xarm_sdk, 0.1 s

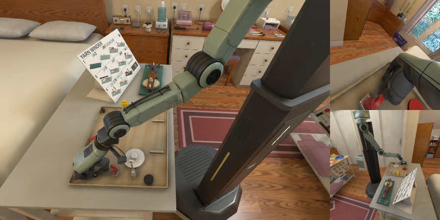R 57 626 5, 0 0 -100, 5 100 0, 6, tips 22 38 129, 24 74 131, 8 52 90, -13 48 80. Base. Camera -282 526 630, 62 -35 -70, -45 -89 5
arm.set_servo_cartesian([57.3, 626.0, 4.7, 179.9, 0.1, 177.0])
arm.set_gripper_position(44)
arm.move_thumb(22.0, 37.8, 129.2)
arm.move_index(23.7, 73.6, 131.1)
arm.move_middle(7.7, 52.1, 89.9)
arm.move_ring(-13.2, 48.2, 80.2)
base.move(0.0, 0.0, 0.0)

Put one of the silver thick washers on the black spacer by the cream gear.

arm.set_servo_cartesian([57.4, 625.7, 3.7, 180.0, 0.2, 177.0])
arm.set_gripper_position(31)
arm.move_thumb(23.0, 38.8, 127.2)
arm.move_index(24.7, 70.6, 129.1)
arm.move_middle(7.7, 51.1, 85.9)
arm.move_ring(-13.2, 48.2, 76.3)
base.move(0.0, -0.1, 0.0)
